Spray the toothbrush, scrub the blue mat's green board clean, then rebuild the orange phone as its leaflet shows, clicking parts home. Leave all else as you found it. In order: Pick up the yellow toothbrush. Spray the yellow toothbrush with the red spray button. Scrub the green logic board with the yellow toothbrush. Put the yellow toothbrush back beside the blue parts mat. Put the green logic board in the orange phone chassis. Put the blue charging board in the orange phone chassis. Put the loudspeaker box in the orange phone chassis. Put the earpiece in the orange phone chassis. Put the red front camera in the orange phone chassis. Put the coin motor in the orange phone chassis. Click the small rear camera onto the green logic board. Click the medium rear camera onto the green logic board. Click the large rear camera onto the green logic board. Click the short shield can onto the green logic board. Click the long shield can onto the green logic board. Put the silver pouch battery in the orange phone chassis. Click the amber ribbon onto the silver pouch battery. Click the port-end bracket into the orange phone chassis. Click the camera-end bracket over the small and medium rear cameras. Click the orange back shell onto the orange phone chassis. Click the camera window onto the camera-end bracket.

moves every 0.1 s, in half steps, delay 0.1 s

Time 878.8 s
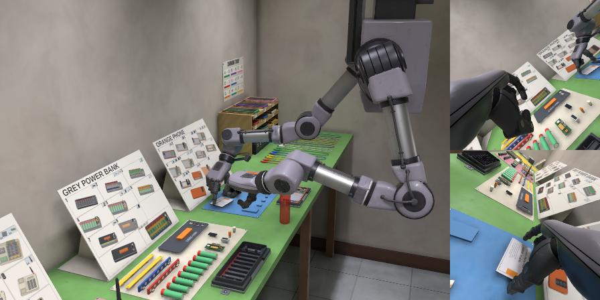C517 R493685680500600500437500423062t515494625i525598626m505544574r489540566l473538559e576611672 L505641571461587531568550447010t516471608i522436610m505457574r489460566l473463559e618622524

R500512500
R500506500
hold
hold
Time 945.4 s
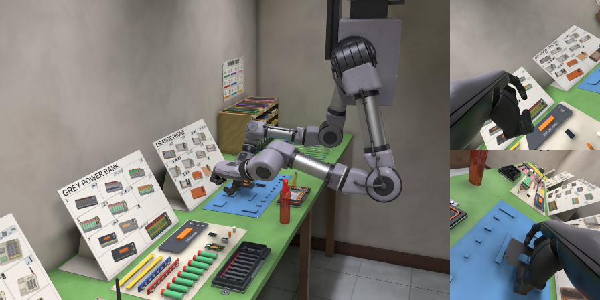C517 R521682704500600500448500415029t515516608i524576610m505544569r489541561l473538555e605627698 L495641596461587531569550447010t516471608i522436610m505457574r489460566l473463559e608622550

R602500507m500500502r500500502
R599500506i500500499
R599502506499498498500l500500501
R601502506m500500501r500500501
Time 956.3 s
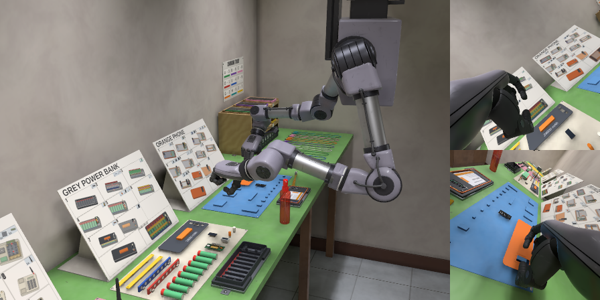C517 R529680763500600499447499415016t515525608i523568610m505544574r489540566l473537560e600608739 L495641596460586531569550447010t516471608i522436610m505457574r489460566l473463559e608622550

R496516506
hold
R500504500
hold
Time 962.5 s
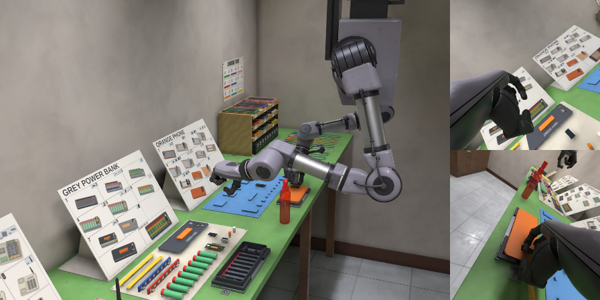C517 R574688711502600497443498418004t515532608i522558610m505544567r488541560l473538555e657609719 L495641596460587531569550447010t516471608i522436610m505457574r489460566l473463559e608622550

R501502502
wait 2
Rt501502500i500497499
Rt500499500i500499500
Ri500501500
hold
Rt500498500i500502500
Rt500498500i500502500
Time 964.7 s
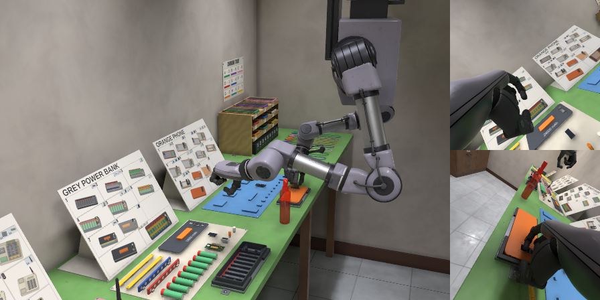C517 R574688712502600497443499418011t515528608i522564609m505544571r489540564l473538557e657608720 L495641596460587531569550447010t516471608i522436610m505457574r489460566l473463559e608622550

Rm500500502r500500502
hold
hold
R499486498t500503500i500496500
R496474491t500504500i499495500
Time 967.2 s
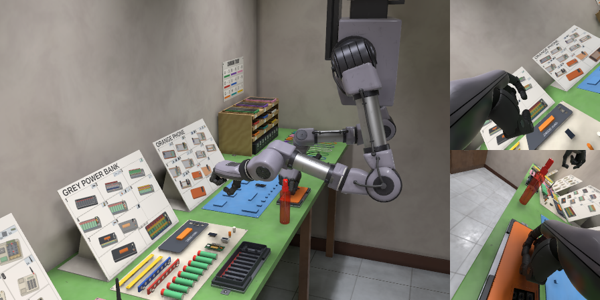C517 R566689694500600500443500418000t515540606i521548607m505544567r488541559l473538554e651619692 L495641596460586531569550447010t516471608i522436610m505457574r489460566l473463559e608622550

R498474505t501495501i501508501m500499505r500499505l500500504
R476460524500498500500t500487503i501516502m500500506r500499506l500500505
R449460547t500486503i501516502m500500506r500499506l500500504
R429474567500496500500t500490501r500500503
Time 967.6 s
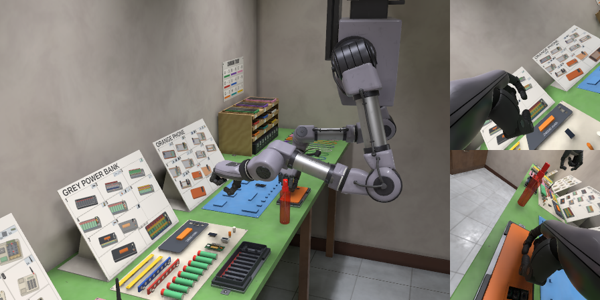C517 R565685695500600500443500418000t516536608i522556609m505543571r489540563l473538557e651619695 L495641596461587531569550447010t516471608i522436610m505457574r489460566l473463559e608622550

R424490571500496500500t500496499
R422496572500496500500
R422498570500496500500
R425500568
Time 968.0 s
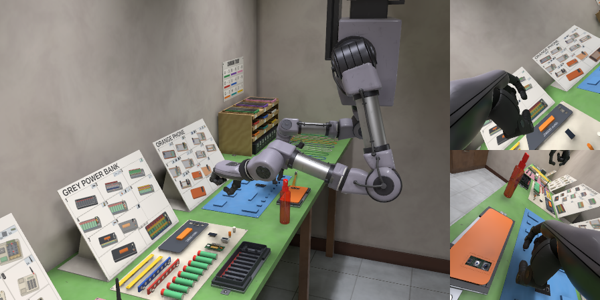C517 R549681710501600500446500416013t515527608i523566610m505543574r489540566l473538559e636621711 L495641596460586531569550447010t516471608i522436610m505457574r489460566l473463559e608622550

R436504557501498502500
R456512539
R475518522500498500500
R491518509
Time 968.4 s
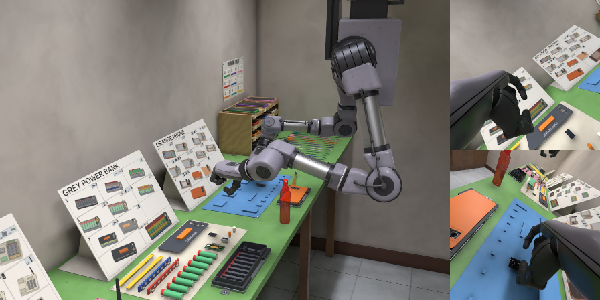C517 R535682722500600500447500415013t515527608i523566610m505543574r489540566l473538559e620621718 L495641596460586531569550447010t516471608i522436610m505457574r489460566l473463559e608622550

R497512503
hold
hold
hold
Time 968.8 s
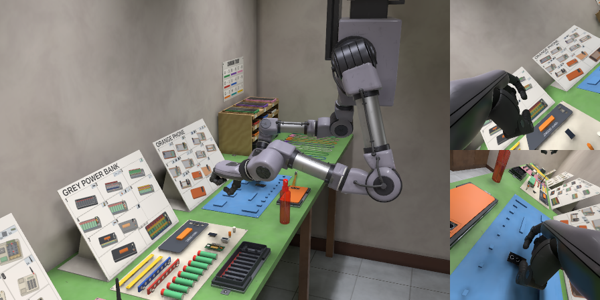C517 R534685723500600500448500415013t515527608i523566610m505543574r489540566l473538559e617622717 L495641596460587531569550447010t516471608i522436610m505457574r489460566l473463559e608622550

R503514501
R503526503500502500500
R503526501
R500520500
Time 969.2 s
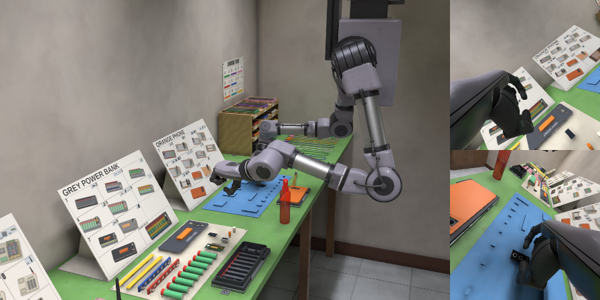C517 R535688724500600499447500415013t515527608i523566610m505543574r489540566l473538559e617622717 L495641596460587531569550447010t516471608i522436610m505457574r489460566l473463559e608622550

R501514502
R501506502
hold
R500502500
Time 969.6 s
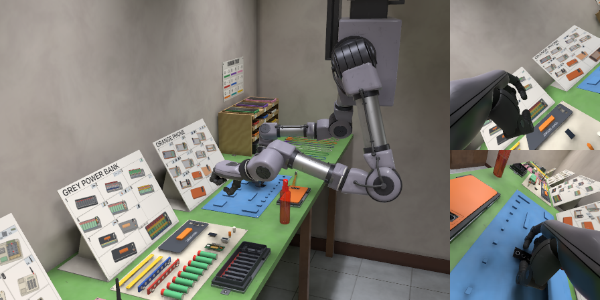C517 R535691724500600500447500415013t515527608i523566610m505543574r489540566l473538559e616622716 L495641596460587531569550447010t516471608i522436610m505457574r489460566l473463559e608622550

hold
hold
Rt500502500i500498500
Rt500506500i499495500
Rt500505500
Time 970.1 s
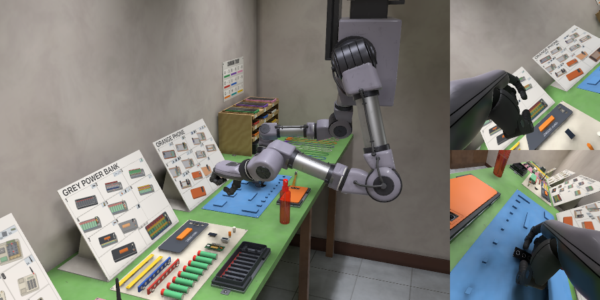C517 R535691724500600500447500415012t515528608i523565610m505543574r489540566l473538559e616622716 L495641596460587531569550447010t516471608i522436610m505457574r489460566l473463559e608622550

Ri499495500
Ri499495500
Rt500498500i500498499
Rt501501499i500497498m500500497r500500497l500500498
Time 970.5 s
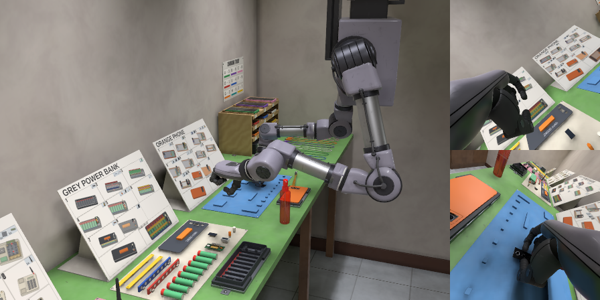C517 R535691724500600500447500415007t515530609i522560611m505543574r489540566l473538559e616622716 L495641596460587531569550447010t516471608i522436610m505457574r489460566l473463559e608622550

Rt501502498i500498498
Rt501505499i500497499m500500497r500500497l500500497
Rm500500497r500500497
Rm500500497l500500498
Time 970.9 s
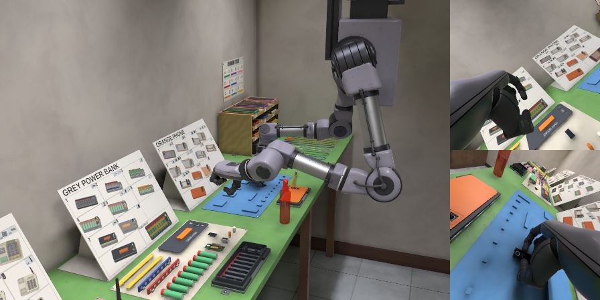C517 R535691724500600500447500415007t515530608i522560610m505544571r489540563l473538557e616622716 L495641596460587531569550447010t516471608i522436610m505457574r489460566l473463559e608622550

R500498500t501503499m500500497r500501498l500501498
R500482500i500496498m500500497r500501498
R505466498t501504498
R527460488
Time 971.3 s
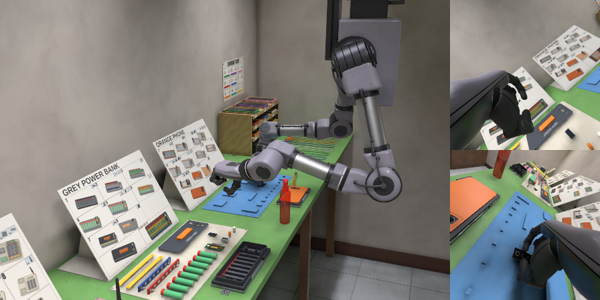C517 R535688724500600500447500415007t516530609i522560610m505544567r488541560l473538554e617622716 L495641596460587531569550447010t516471608i522436610m505457574r489460566l473463559e608622550

R552464475
R574480465500500500500
R582494463
R586500462
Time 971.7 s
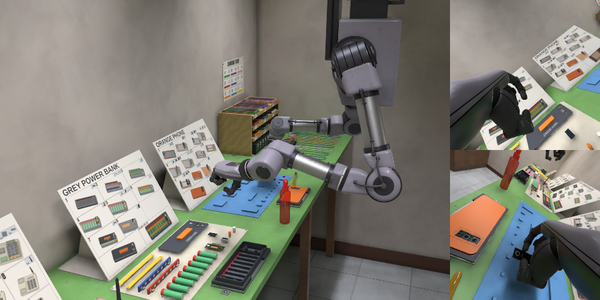C517 R547682718500600500447501415007t516530609i522560610m505544566r488541559l473539554e630620718 L495641596461587531569550447010t516471608i522436610m505457574r489460566l473463559e608622550

R586502462
R580504462
R568508470500500500500
R546514480
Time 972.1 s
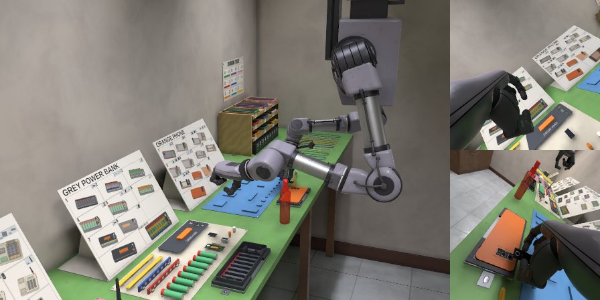C517 R564683710500600500447500415007t515530609i522560610m505544566r488541559l473539554e649614717 L495641596461587531569550447010t516471608i522436610m505457574r489460566l473463559e608622550

R527518488
R509514496
R502510499
hold
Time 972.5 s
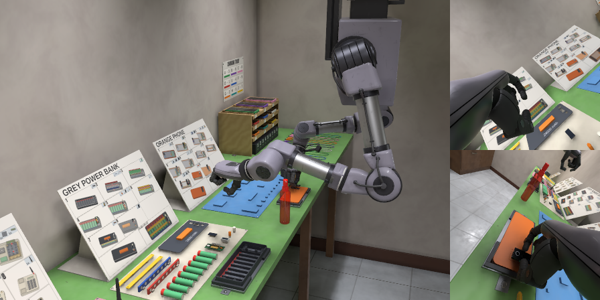C517 R569686708500600501447500415007t515530609i522560610m505544566r488541559l473539554e655612714 L495641596460587531569550447010t516471608i522436610m505457574r489460566l473463559e608622550

hold
hold
R503506501
R504514500
R502512499
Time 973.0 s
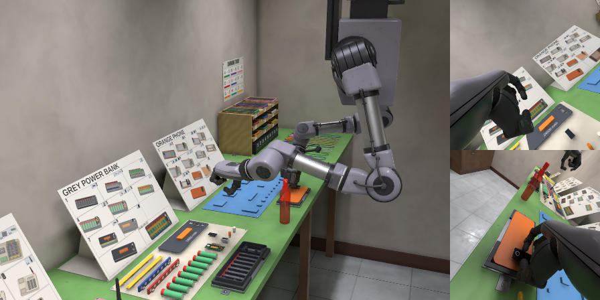C517 R569687708500600500447500415007t515530609i522560610m505544566r488541559l473539554e654613713 L495641596460587531569550447010t516471608i522436610m505457574r489460566l473463559e608622550

R500506500
hold
hold
Rt500503499i500497499l500500499
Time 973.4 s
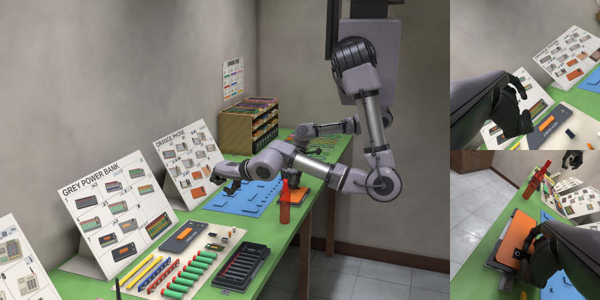C517 R570688708500600500447500415007t516530608i522560610m505544566r488541559l473539554e654613713 L495641596460587531569550447010t516471608i522436610m505457574r489460566l473463559e608622550

Rt500501500i500499500
Rt500499500i500501500l500500501
Rl500500501
Rt500498500i500501500
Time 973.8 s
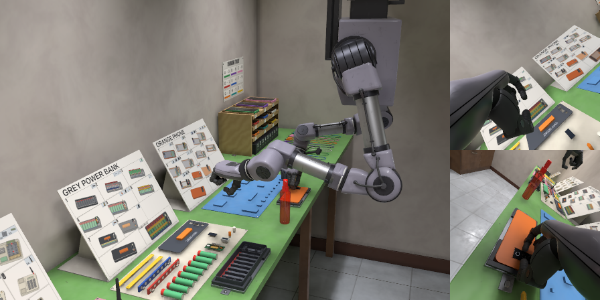C517 R570688708500600500447500415007t515530609i522560610m505544566r488541559l473539554e654613713 L495641596460587531569550447010t516471608i522436610m505457574r489460566l473463559e608622550

Rt500496500i500505500m500500503r500499503l500500502
Rm500500505r500499505l500499503
Rt500498500i500504500m500500506r500499505l500499504
hold
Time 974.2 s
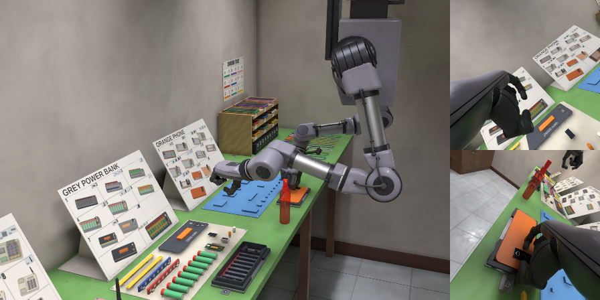C517 R570688708500600500447500415013t515526608i523565610m505543570r489540563l473538557e654613713 L495641596460587531569550447010t516471608i522436610m505457574r489460566l473463559e608622550

Rm500500503r500500502
hold
R500498500
R500494500
R500490500t500501500
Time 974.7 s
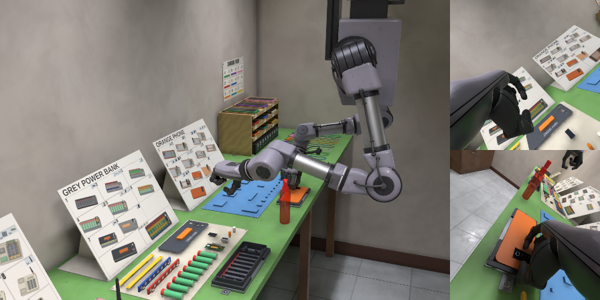C517 R570688708500600500447500415014t515526608i523566610m505543574r489540566l473538559e654613713 L495641596460587531569550447010t516471608i522436610m505457574r489460566l473463559e608622550

R500490500
R500494500
hold
hold
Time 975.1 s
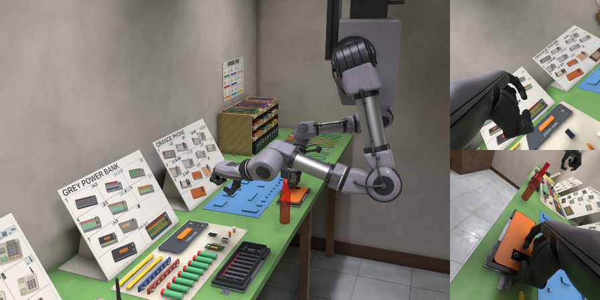C517 R570686708500600500447500415013t515527608i523566610m505543574r489540566l473538559e654613714 L495641596460587531569550447010t516471608i522436610m505457574r489460566l473463559e608622550

Rt500501500i500498500
Rt500504500i499494500
hold
Rt500504500i499494500
Ri499494500
Rt500502500i499494500
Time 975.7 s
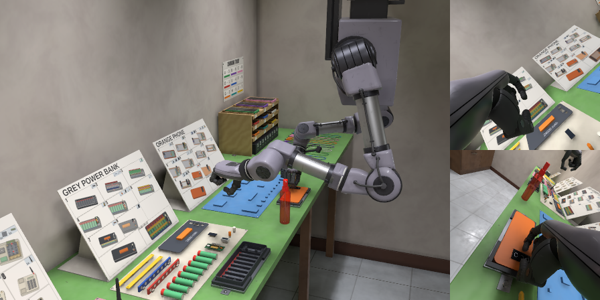C517 R570686708500600500447500415006t515531609i522560610m505543574r489540566l473538559e654613714 L495641596460587531569550447010t516471608i522436610m505457574r489460566l473463559e608622550

Rt500503500i500494500
Rt500504500i500494499
Rt500504500
Rt500504500
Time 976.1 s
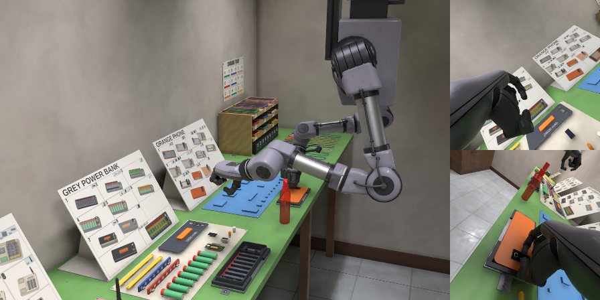C517 R570686708500600500447500415000t516534609i521552610m505543574r489540566l473538559e654613714 L495641596460587531569550447010t516471608i522436610m505457574r489460566l473463559e608622550

Rt500505500
Rt500505499
Rt500505499
Rt500502499i500498499
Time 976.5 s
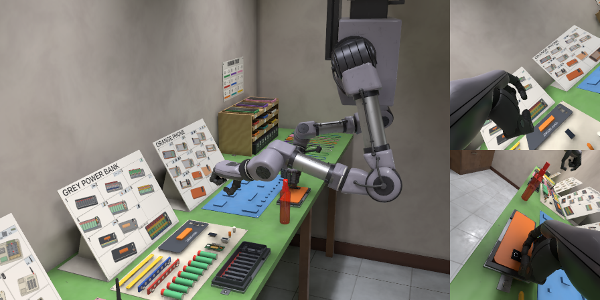C517 R570686708500600500447500415000t515539609i521550610m505543574r489540566l473538559e654613714 L495641596460587531569550447010t516471608i522436610m505457574r489460566l473463559e608622550

Rt501502498i500497498m500500498r500500498l500500499
Rm500500497r500500497l500500498
Rm500500497r500500497l500500497
Rm500500497r500501498
Rm500500497r500501498l500501498
R500506500
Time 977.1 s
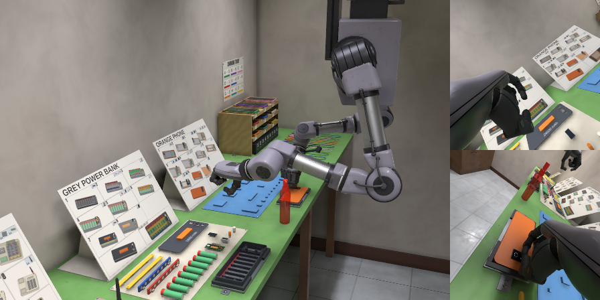C517 R570686708500600500447500415000t515540608i521550609m505543571r489540563l473538556e654613714 L495641596460587531569550447010t516471608i522436610m505457574r489460566l473463559e608622550

R500512500
R500516500
R500516500
R500514500t501504499i500496498
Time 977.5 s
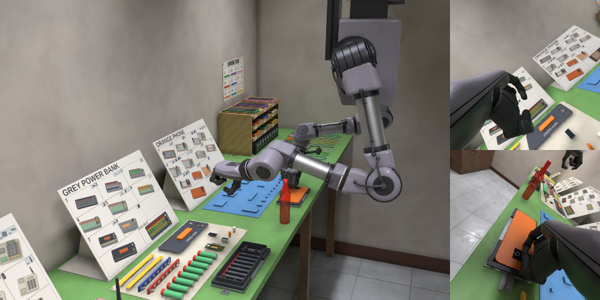C517 R570688708500600500447500415000t516540607i521550609m505543568r489541561l473539555e654613713 L495641596460587531569550447010t516471608i522436610m505457574r489460566l473463559e608622550

R500516500t501509497i499492496r500500499
R501514502t502513494i499488493m500501498r500501498l500501498
Rt502513495m500500497r500501497
Rm500500497l500501498
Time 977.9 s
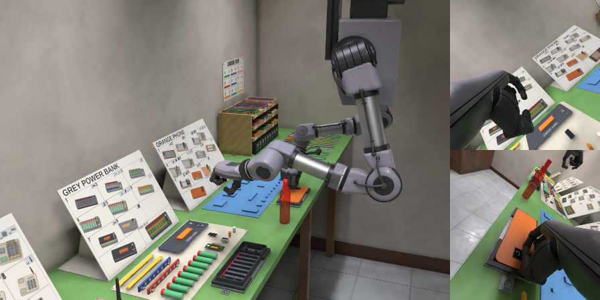C517 R570689708500600500447500415000t516540606i521549607m505544568r488541560l473539555e653614712 L495641596460586531569550447010t516471608i522436610m505457574r489460566l473463559e608622550

Rm500500497r500501497l500501498
R503512501t502512495i499490494
R503498501t501504499i500498498m500500501r500500501l500499501
R501480502t500488502i501515502m500500506r500498506l501498505
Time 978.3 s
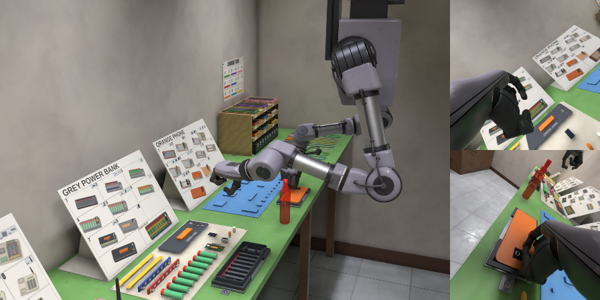C517 R570689708500600500447500415000t515540606i521549607m505544564r488543556l472540552e653614712 L495641596460586531569550447010t516471608i522436610m505457574r489460566l473463559e608622550

R495452502t500479502i502524502m500498508l501498506
R486432504t500479503i502524502m500499507r500499506l500499506
R478426505t500487501m500500505r500499505
R470426507t500494500
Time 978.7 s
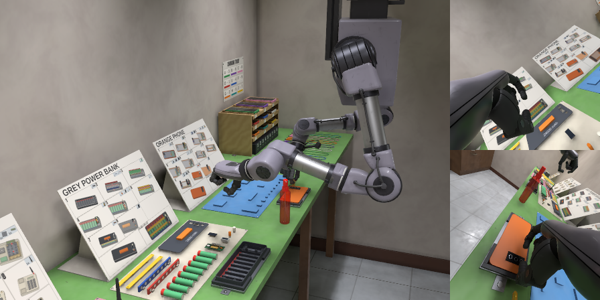C517 R568680709500600501447501415019t515523609i523570610m505542572r489541563l473538558e655611718 L495641596460586531569550447010t516471608i522436610m505457574r489460566l473463559e608622550

R468432508t500497499
R470438507
R479454503
R486470502
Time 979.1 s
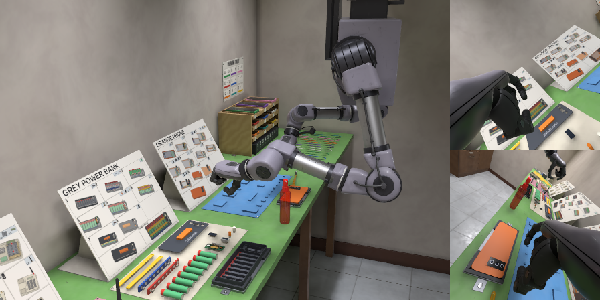C517 R562665710500600501447501415028t515517609i524576610m505543574r489540566l473538560e652607728 L495641596460586531569550447010t516471608i522436610m505457574r489460566l473463559e608622550

R492484501
R496492502
R498496501
hold
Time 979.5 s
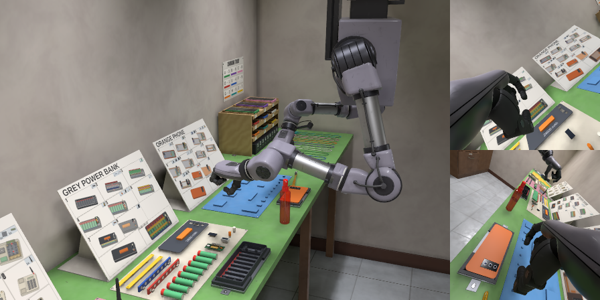C517 R560661711500600501447501415028t515517608i524576610m505543574r489540566l473538560e651605731 L495641596460586531569550447010t516471608i522436610m505457574r489460566l473463559e608622550

hold
hold
hold
hold
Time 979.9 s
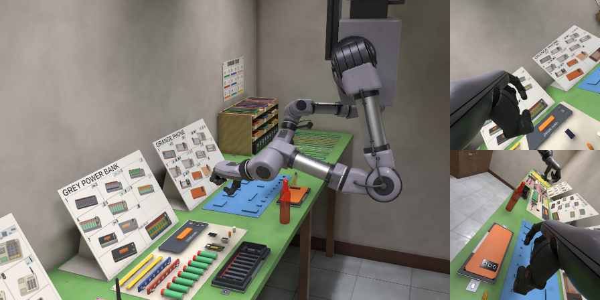C517 R560660711500600500447500415028t515517608i524576610m505543574r489540566l473538560e651605731 L495641596460587531569550447010t516471608i522436610m505457574r489460566l473463559e608622550

hold
hold
hold
hold
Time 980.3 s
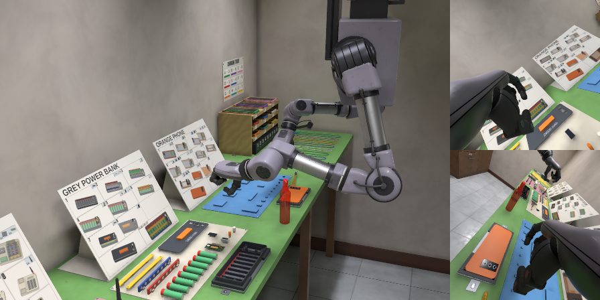C517 R560660711500600500447500415028t515517608i524576610m505543574r489540566l473538560e651605731 L495641596460587531569550447010t516471608i522436610m505457574r489460566l473463559e608622550

done
